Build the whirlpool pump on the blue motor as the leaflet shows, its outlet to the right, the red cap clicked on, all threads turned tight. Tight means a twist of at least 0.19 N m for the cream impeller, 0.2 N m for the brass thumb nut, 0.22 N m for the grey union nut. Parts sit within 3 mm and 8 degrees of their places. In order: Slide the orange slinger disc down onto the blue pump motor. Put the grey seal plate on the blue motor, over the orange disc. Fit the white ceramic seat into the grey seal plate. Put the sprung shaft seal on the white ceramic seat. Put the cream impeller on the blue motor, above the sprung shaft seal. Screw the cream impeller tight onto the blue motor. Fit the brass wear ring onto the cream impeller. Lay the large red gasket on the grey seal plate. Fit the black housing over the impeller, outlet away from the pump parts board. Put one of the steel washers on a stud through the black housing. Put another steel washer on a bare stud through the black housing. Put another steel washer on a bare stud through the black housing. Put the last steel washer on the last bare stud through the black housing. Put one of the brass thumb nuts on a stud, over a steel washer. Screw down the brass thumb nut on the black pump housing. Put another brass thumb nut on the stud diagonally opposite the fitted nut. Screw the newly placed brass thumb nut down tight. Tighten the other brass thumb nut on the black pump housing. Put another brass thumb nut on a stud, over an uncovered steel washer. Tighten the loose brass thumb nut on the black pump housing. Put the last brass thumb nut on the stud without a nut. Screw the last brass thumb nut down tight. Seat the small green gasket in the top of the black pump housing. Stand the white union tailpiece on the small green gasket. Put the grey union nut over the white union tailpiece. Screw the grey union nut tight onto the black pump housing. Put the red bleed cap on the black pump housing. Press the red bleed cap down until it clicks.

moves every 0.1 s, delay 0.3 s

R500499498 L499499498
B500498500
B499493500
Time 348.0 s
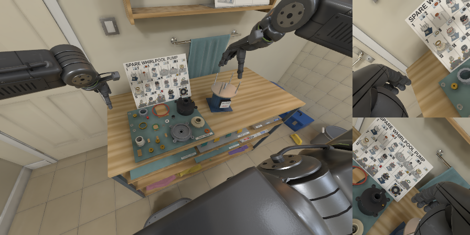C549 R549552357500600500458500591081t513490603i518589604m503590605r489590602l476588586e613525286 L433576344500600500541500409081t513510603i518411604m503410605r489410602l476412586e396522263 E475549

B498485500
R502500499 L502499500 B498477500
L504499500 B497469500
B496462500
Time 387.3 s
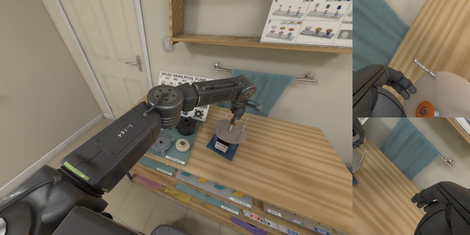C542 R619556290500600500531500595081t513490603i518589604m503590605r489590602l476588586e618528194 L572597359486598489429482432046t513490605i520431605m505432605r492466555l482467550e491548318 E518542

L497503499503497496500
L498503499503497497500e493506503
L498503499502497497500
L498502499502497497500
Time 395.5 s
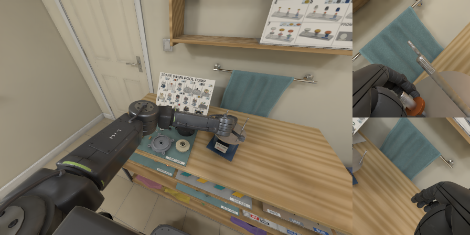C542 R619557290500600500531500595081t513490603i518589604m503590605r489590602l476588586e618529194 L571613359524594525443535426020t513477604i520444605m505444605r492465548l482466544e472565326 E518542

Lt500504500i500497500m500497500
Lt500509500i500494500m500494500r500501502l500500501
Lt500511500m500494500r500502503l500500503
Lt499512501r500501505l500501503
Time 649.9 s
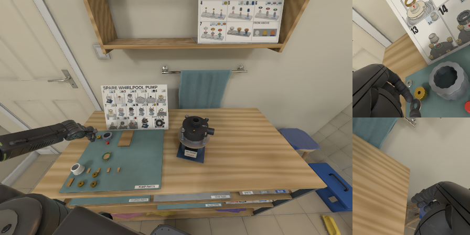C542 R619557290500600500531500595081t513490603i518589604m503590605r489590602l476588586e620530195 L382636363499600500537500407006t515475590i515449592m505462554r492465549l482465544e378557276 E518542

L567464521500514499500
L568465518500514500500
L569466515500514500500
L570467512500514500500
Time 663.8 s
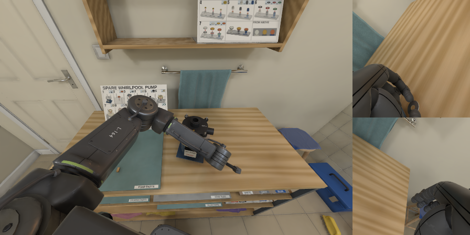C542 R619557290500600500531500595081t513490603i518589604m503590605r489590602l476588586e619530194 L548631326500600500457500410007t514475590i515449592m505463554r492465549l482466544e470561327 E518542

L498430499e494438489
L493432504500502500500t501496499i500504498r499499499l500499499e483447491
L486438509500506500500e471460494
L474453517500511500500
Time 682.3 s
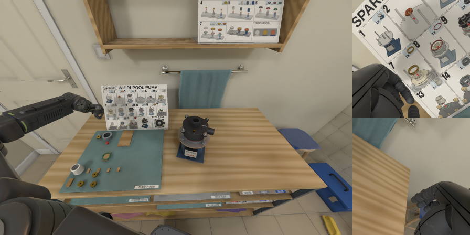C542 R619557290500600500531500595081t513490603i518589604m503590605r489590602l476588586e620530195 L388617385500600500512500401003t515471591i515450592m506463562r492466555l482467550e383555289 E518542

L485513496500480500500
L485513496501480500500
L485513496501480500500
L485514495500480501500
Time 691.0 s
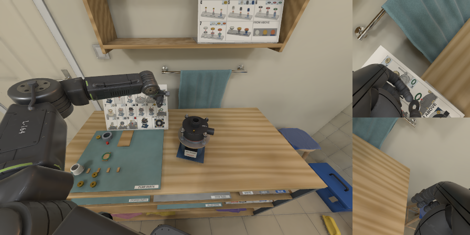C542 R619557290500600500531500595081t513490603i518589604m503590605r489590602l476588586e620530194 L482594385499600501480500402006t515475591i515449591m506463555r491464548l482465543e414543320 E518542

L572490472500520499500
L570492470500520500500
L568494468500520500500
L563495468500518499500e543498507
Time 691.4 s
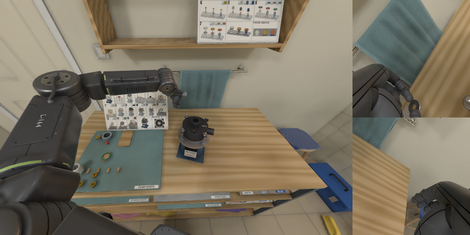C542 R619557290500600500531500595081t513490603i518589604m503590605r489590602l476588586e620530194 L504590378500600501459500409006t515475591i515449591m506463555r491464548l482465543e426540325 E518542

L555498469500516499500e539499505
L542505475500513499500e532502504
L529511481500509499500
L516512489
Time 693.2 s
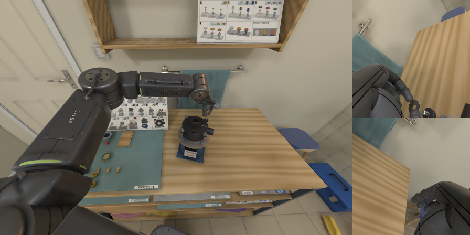C542 R619557290500600500531500595081t513490603i518589604m503590605r489590602l476588586e619530194 L538591362500600500431500427006t515475591i515449591m506463555r491464548l482465543e448540329 E518542

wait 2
L499500499
L499502499
L499505499
L499506499
L499507499
L499507499
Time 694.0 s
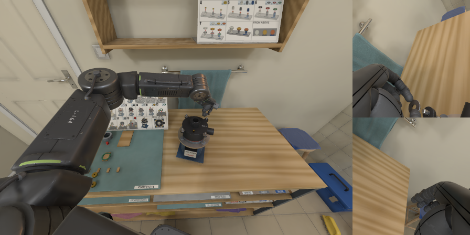C542 R619557290500600500531500595081t513490603i518589604m503590605r489590602l476588586e619530194 L538592362500600500431500427006t515475591i515449591m506463555r491464548l482465543e447540329 E518542

L500507499
L499507499
L499506499
L499505499
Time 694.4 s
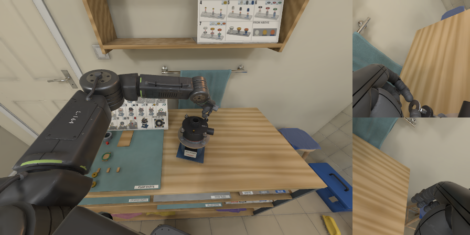C542 R619557290500600500531500595081t513490603i518589604m503590605r489590602l476588586e619530194 L538594362500600500431500427006t515475591i515449591m506463555r491464548l482465543e448542329 E518542

hold
L499503499
hold
L498502499
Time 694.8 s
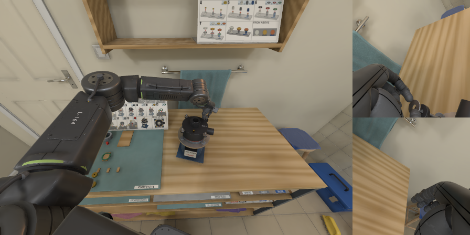C542 R619557290500600500531500595081t513490603i518589604m503590605r489590602l476588586e619530194 L538596362500600500431500427006t515475591i515449591m506463555r491464548l482465543e448543329 E518542

L498502499
L498502499
L499503499
L499504499
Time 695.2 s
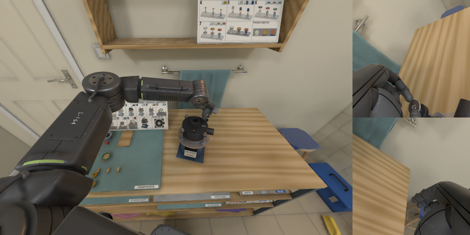C542 R619557290500600500531500595081t513490603i518589604m503590605r489590602l476588586e619530194 L538597362500600500431500427006t515475591i515449591m506463555r491464548l482465543e448543329 E518542

L499505499
L499505499
L499504499
L499503499
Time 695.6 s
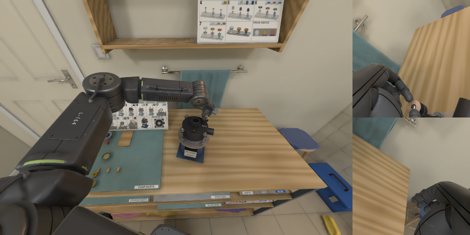C542 R619557290500600500531500595081t513490603i518589604m503590605r489590602l476588586e619530194 L538598362500600500432500427006t514474590i515449591m506463555r491464548l482465543e448544329 E518542

L499502499
L499502499
hold
L499501499
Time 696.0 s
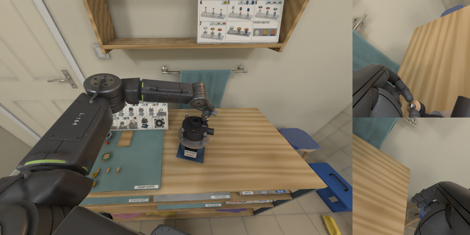C542 R619557290500600500531500595081t513490603i518589604m503590605r489590602l476588586e619530194 L538599362500600500431500427006t514474590i515449591m506463555r491464548l482465543e448544329 E518542

hold
hold
Lt501497499i500502500
Lt500499500i500501500
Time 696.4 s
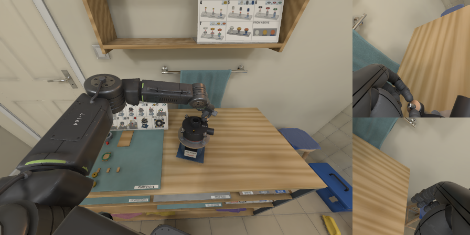C542 R619557290500600500531500595081t513490603i518589604m503590605r489590602l476588586e619531194 L538600362500600500431500427006t514474590i515449591m506463555r491464548l482465543e448545329 E518542

Lt500501500i500499500
Lt500502500i500498499
Lt500503500i500497499
Lt500502500i500496500m500500502r500500501l500500501
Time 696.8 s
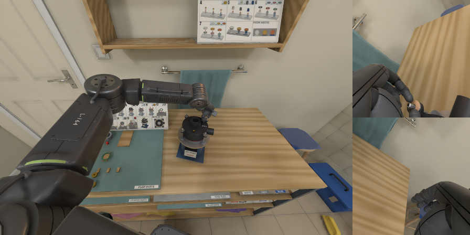C542 R619557290500600500531500595081t513490603i518589604m503590605r489590602l476588586e619531194 L538600362500600500431500427006t514474591i515449592m506463555r491464548l482465543e448545329 E518542

Lm500500505l500500503
Lr500502504
Lm500500505r500501503l501502504
Li499500500
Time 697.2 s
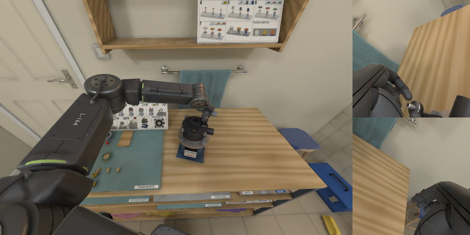C542 R619557290500600500531500595081t513490603i518589604m503590605r489590602l476588586e619530194 L538600362500600500431500427010t514477590i515445591m506463556r491464548l482465544e448545329 E518542

Lr500501503l500501502
Lm500500501l500500501
L499495499r500501503l500500502
L499487499
L499479499
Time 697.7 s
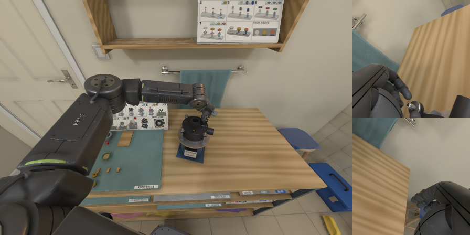C542 R619557290500600500531500595081t513490603i518589604m503590605r489590602l476588586e619530194 L538600362500600500431500427011t514477590i514444591m506463561r491466552l482467548e448545329 E518542

L498472499e500485498
L498473499e501486498
L499480499e501489498
hold
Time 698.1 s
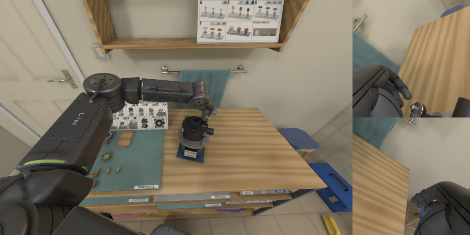C542 R619557290500600500531500595081t513490603i518589604m503590605r489590602l476588586e619530194 L538597362500600500431500427011t514477590i514444591m506463562r492467555l482467550e448544329 E518542

hold
hold
hold
L498490499
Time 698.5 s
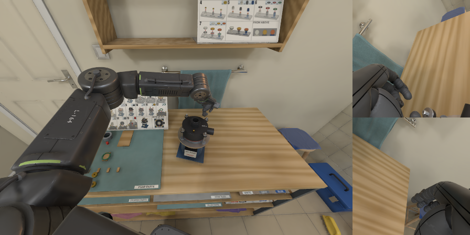C542 R619557290500600500531500595081t513490603i518589604m503590605r489590602l476588586e619530195 L538591362500600500431500427011t514477590i514444591m506463562r492467555l482467550e448540329 E518542

L498482499
L498481499
hold
hold
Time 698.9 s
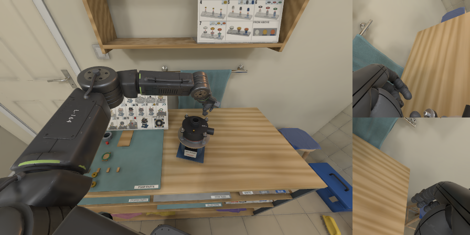C542 R619557290500600500531500595081t513490603i518589604m503590605r489590602l476588586e619530194 L538589362500600500431500427011t514477590i514444591m506463562r492467555l482467550e448539329 E518542

hold
hold
hold
Lt501501501i500499502m500500501
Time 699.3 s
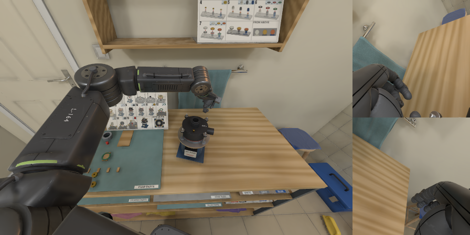C542 R619557290500600500531500595081t513490603i518589604m503590605r489590602l476588586e619530194 L538585362500600500431500427011t514477590i514444591m506463562r492467555l482467550e447538328 E518542

Lt501506507i500492509m499499510
Lt500518514i500480514m498488530
Lt500525513i503472511m499469540
Lt500528506i505476504m500451533
Lt498518500i505487499m501461515
Li504495499m501475502
Lm501489499
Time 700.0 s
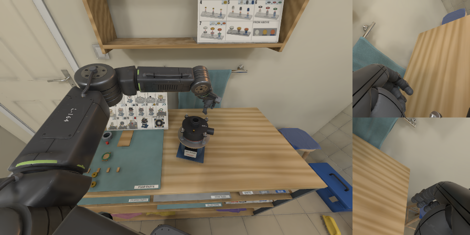C542 R619557290500600500531500595081t513490603i518589604m503590605r489590602l476588586e619530194 L538585362500600500431500427040t514492603i514424606m504455590r492467555l482467550e448537328 E518542

hold
L493498504500499500500t500495501i500505501m500508500
L482497512500498500500t500489501i500510501m500512500
L467497522500496500500t500488501i500511500m500512500
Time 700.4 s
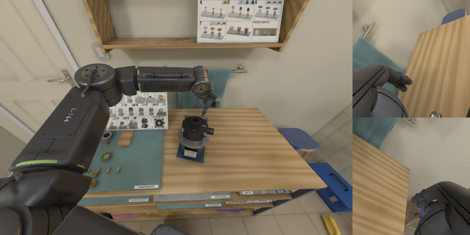C542 R619557290500600500531500595081t513490603i518589604m503590605r489590602l476588586e619530194 L538585362500600500431500427081t513510604i520412605m505413605r492467555l482467550e448537328 E518542

L453499531500494499500t500488500m500511500e468502497
L443501536500493500500t500489500i500507499m500512500
L437503537500493500500t500489500i500511500m500512500
L433505535500492500500t500494500i500512500m500505500
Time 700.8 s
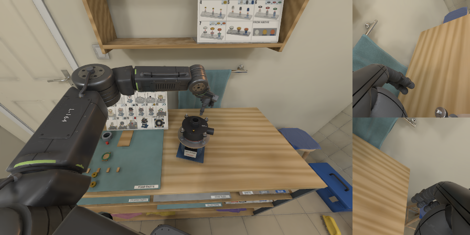C542 R619557290500600500531500595081t513490603i518589604m503590605r489590602l476588586e619530195 L534585365500600500433500426066t513501605i520422606m505422605r492467555l482467550e444538328 E518542

L431506533500492500500t500496500i500505500m500504500
L430508530500492500500t500497500i500504500e459508488
L429509528500492500500t500497500
L428510525500492500500i500503500m500502500
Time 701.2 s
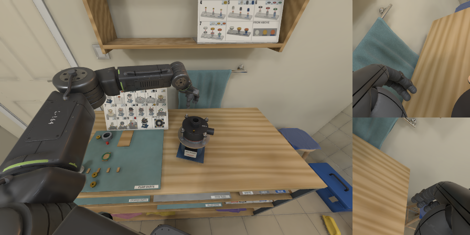C542 R619557290500600500531500595081t513490603i518589604m503590605r489590602l476588586e619530194 L517586376500600500438500421042t513489605i520433606m505435605r492467555l482467550e433540327 E518542

L427511522500492500500t501486497i499508498m500507498r500499499l501500498
L426513518500493501500t500499500i500500499m500501500r500500501l501500500
L426514515500493501500i500498500m500499500r500500501e465509481
L426515512500493501500r500500501l500500501
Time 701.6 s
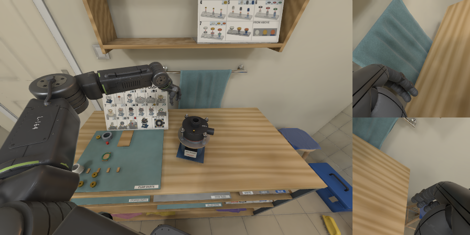C542 R619557290500600500531500595081t513490603i518589604m503590605r489590602l476588586e620530194 L496588385501600500445501416037t513486605i520437606m505437605r492467555l482467550e420542323 E518542

L426516509500492500500
L426517506500492500500
L426518504500492500500
L426520501500492501500
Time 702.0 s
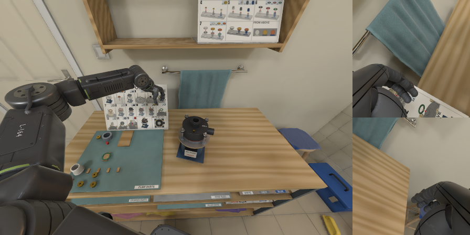C542 R619557290500600500531500595081t513490603i518589604m503590605r489590602l476588586e620531194 L473593391500600500452500412034t513484605i520437605m505438605r492466556l482467550e409546317 E518542

L427521498500493500500
L427522494500493500500
L428523491500493500500
L429524488500492501500
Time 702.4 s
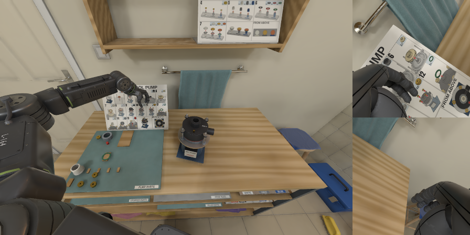C542 R619557290500600500531500595081t513490603i518589604m503590605r489590602l476588586e620531194 L451599393501600500459500409035t513485605i520437605m505437605r492466556l482467550e399550310 E518542

L430525486500492501500
L430526484500492501500
L431527481500493500500
L432528479500493500500
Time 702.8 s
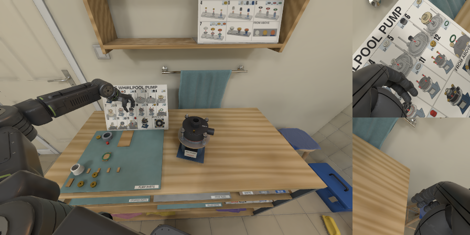C542 R619557290500600500531500595081t513490603i518589604m503590605r489590602l476588586e620531195 L429606391501600500466500406035t513485605i520437605m505437605r492466556l482467550e391553301 E518542

L434529476500493500500
L435530474500493500500
L437530472500493501500
L441529471500493501500
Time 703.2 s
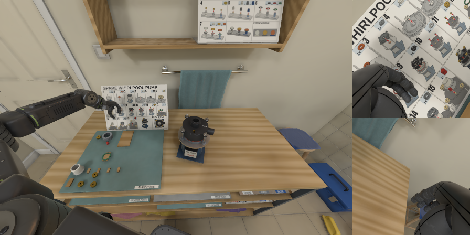C542 R619557290500600500531500595081t513490603i518589604m503590605r489590602l476588586e620531195 L408614386501600500474500404035t513485605i520437605m505437605r492466556l482467550e385555293 E518542

L447528472500494501500
L457527476500495500500
L469527482500496500500
L481523489
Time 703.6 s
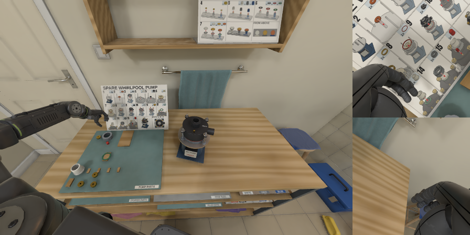C542 R619557290500600500531500595081t513490603i518589604m503590605r489590602l476588586e620531195 L388624378501600500481500402035t513485605i520437605m505437605r492466556l482467550e381556286 E518542

L491515494
L496507497
hold
hold
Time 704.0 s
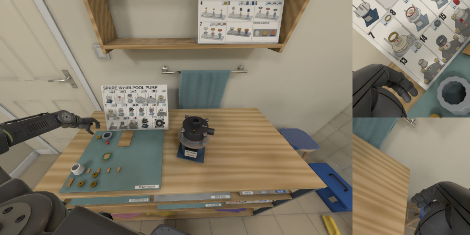C542 R619557290500600500531500595081t513490603i518589604m503590605r489590602l476588586e620531195 L377632372501600500485500401035t513485605i520437605m505437605r492466556l482467550e381557283 E518542

hold
hold
hold
L501499499
L503499499
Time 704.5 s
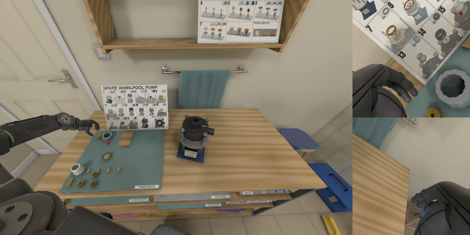C542 R619557290500600500531500595081t513490603i518589604m503590605r489590602l476588586e620531195 L376634372501600500486500401035t513485605i520437605m505437605r492466556l482467550e381557284 E518542

hold
hold
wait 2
L500509499
L500519500
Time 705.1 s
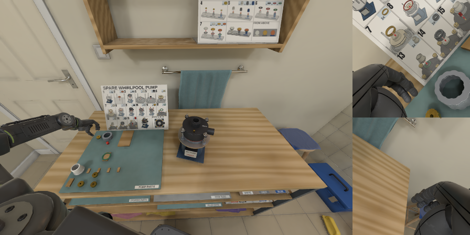C542 R619557290500600500531500595081t513490603i518589604m503590605r489590602l476588586e620531195 L377634372501600500486500401035t513485605i520437605m505437605r492466556l482467550e381557283 E518542

L499527500500500501500
L499530500
L500527499
L500521498
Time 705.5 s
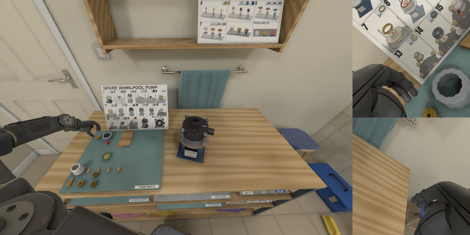C542 R619557290500600500531500595081t513490603i518589604m503590605r489590602l476588586e620531195 L377637372501600500486500401035t513485605i520437605m505437605r492466556l482467550e381558285 E518542

L499513498
hold
L500502499
hold
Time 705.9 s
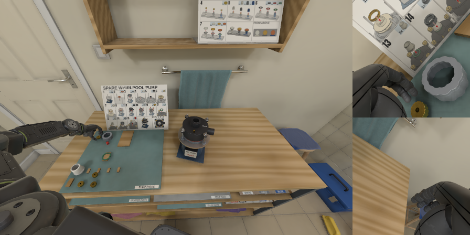C542 R619557290500600500531500595081t513490603i518589604m503590605r489590602l476588586e620531195 L376645372500600500486500401035t513485605i520437605m505437605r492466556l482467550e383561288 E518542

hold
Lt500496500i500502500m500502500
Lt500494500i500505500m500505500
Lt500494500
Lt500495500i500505500m500505500
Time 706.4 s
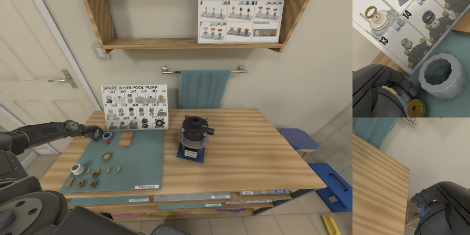C542 R619557290500600500531500595081t513490603i518589604m503590605r489590602l476588586e620531195 L376647372500600500486500401035t513485605i520437605m505437605r492466556l482467550e384561289 E518542

Lt500495500i500505500m500505500
Lt500495500m500505500
Lt500498500i500505500m500505500
Lt500497499i500501500m500501500
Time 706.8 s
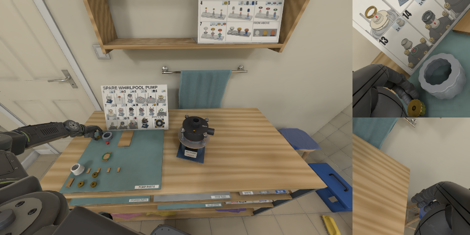C542 R619557290500600500531500595081t513490603i518589604m503590605r489590602l476588586e620531195 L376647372500600500486500401023t513478605i520442605m505443605r492466556l482467550e384561289 E518542

Lt500492498i500503499m500503499r500500499l500500499
Lt501486496i499504499m500504498r500500497l500500498
Lt501485495i499506498m500506497l501500498
Lt501485496i499507498m500507497l501500498
Li499508498r500500498l501499498
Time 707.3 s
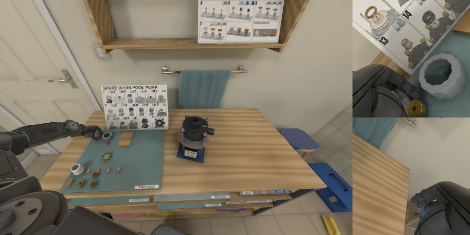C542 R619557290500600500531500595081t513490603i518589604m503590605r489590602l476588586e620531195 L376647372500600500486500401020t513477605i520445605m505445606r492466556l482467550e384561289 E518542

Lt501487496r500500498
Lr500500498l500500498
hold
Lr500500498l500500498
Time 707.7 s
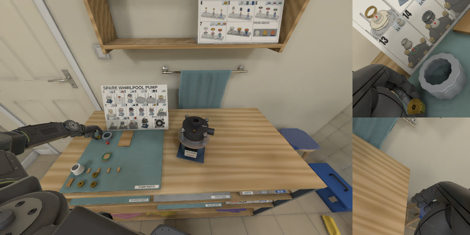C542 R619557290500600500531500595081t513490603i518589604m503590605r489590602l476588586e620531195 L376647372500600500486500401018t513475604i520445605m505445605r492466553l483467547e384561289 E518542

L501497500t501491497i499505498m500505498r500500498
L504485502500502500500r500500498l500499498
L510472505500505500500r500499498
L524461512501511500500t501490498i499505499
L539456519500517500500
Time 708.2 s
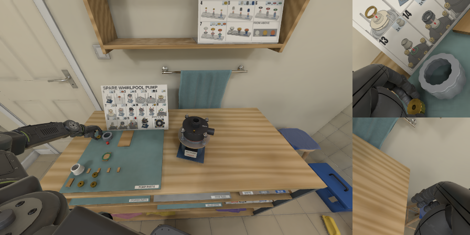C542 R619557290500600500531500595081t513490603i518589604m503590605r489590602l476588586e620531195 L376647372500600500486500401018t513475604i520445605m505445605r492466550l482466545e384561289 E518542

L551455525500521500500
L558456527500524500500
L561458527500524500500t501489497r500499499l500499499
L564459525500524499500i499506498
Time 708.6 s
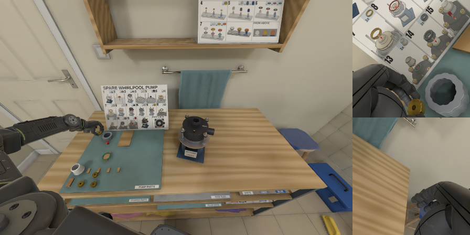C542 R619557290500600500531500595081t513490603i518589604m503590605r489590602l476588586e620531195 L382637375500600500477500403018t513476604i520445605m505445605r492466548l482466544e383559288 E518542

L565460522500523499500t501488497e516494526
L567461520500523499500r499499499e519492528
L568462517500521500500
L570463516500520500500
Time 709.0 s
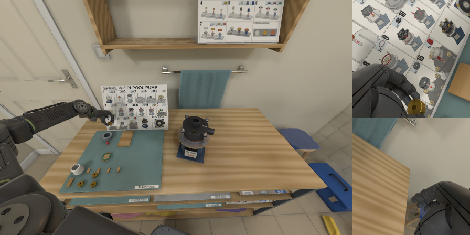C542 R619557290500600500531500595081t513490603i518589604m503590605r489590602l476588586e620530195 L400625383499600500454500411018t513476605i520445605m505445605r492465547l482465543e386558293 E518542

L571465513500518500500
L572466510501516500500
L572468507501513500500
L573468504501511499500
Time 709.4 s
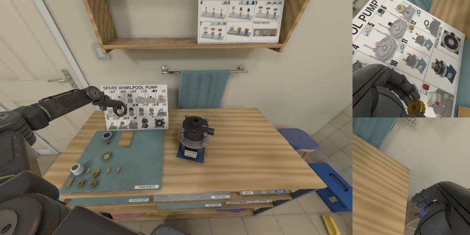C542 R619557290500600500531500595081t513490603i518589604m503590605r489590602l476588586e620530195 L421613389500600500434500425018t513476605i520445605m505445605r491464547l482465543e392556302 E518542

L574470501500508499500e527487523
L575471498500506499500e529485524
L575474495
L575475491500501500500
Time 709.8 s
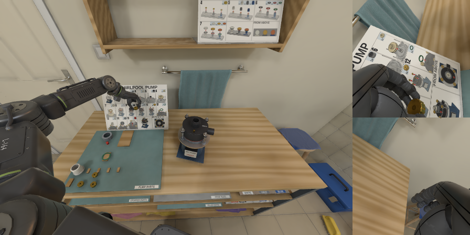C542 R619557290500600500531500595081t513490603i518589604m503590605r489590602l476588586e620530194 L443603393499600500424500436018t513476605i520445605m505445605r491464547l482465543e399553310 E518542

L575477488500497500500
L575478485500495500500
L575480482500492500500t502487496m500506498e533480516
L574481479501489499500t502486496i499507499m500507498e536478516
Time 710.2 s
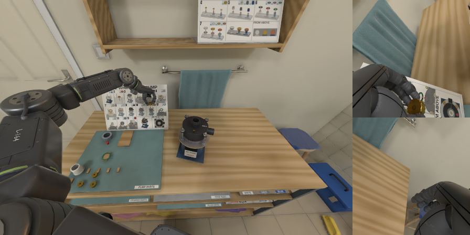C542 R619557290500600500531500595081t513490603i518589604m503590605r489590602l476588586e620530194 L466595392500600500420500440018t513476605i520445605m505445605r491464547l482465543e407549316 E518542

L574483476501486499500e538476514
L573485472501484499500i499507498e542476513
L572486469500482500500
L571488466500480500500
